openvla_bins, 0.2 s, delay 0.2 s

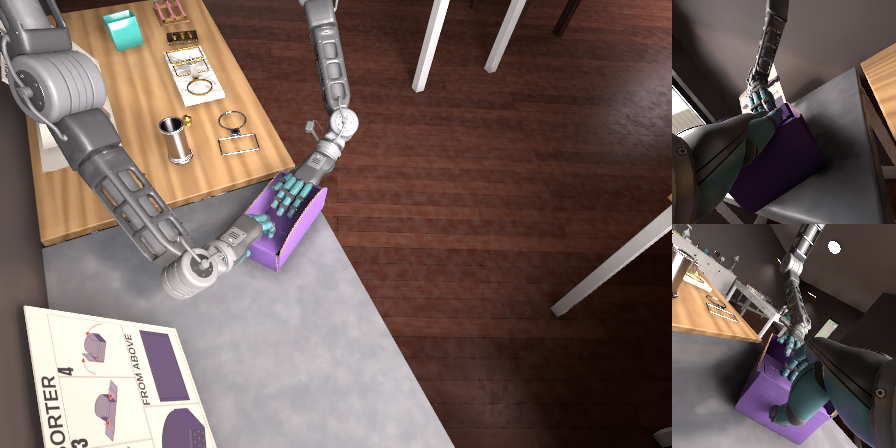R -182 37 930, 15 25 96, 49 -86 15, 46, tips 15 18 124, 21 78 125, 4 80 125, -12 76 122. L -99 -52 1056, -30 82 48, 40 -35 84, 28, tips 50 -105 74, 27 -143 97, 4 -153 102, -17 -145 98. Base. Camera 1607, 7 -58 -81

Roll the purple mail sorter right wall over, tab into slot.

127 130 129 111 118 133 90 128 129 128 128 127 128 128 127 128 128 128 128 128 128 128 128 128 128 74 127 127 127 128 128 128 128 128 128 128 128 128 128 128 128
